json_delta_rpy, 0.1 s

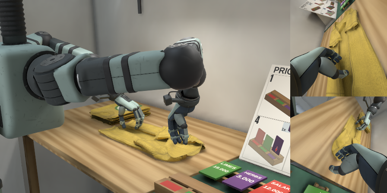R 393 -264 83, -5 -24 -97, 20 95 -24, 34, tips 13 16 104, 18 63 105, 3 63 105, -10 63 102. L 473 89 29, 1 -2 -100, -50 86 -2, 37, tips 12 -13 105, 18 -63 105, 3 -63 105, -11 -63 102. Base. Camera -318 -1037 465, 59 77 -23, 78 -62 -5

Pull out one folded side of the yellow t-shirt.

{"left": {"position": {"x": -0.3, "y": 0.1, "z": 8.8}, "grip": 0.42}}
